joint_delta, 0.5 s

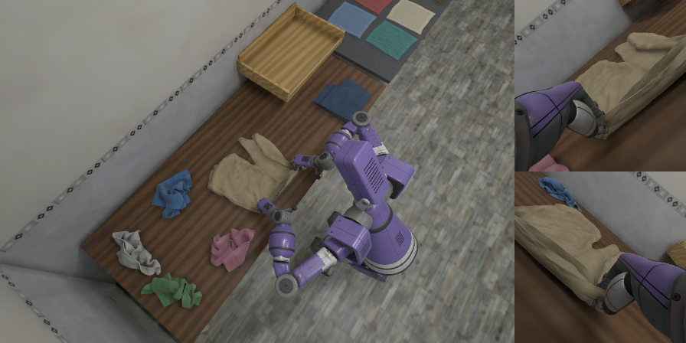R joints 116 43 -91 135 -142 84 -96, 470 -59 58, 12 2 -99, 97 19 12, 0, tips 13 36 124, 21 48 125, 5 48 125, -12 47 122. L joints 96 78 -69 137 46 -62 57, 471 229 59, 12 -2 -99, -98 17 -12, 0, tips 16 -38 125, 22 -51 126, 4 -48 126, -12 -47 122. Torso joints 314. Base. Camera 235 647 1583, 24 -33 -91, -79 -61 2

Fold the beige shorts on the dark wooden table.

R475508484522533487480500t506529487i498481491m500491495r500500500 L471521484519535502470500t503465482i497521490m501511494r500499500 B500500500
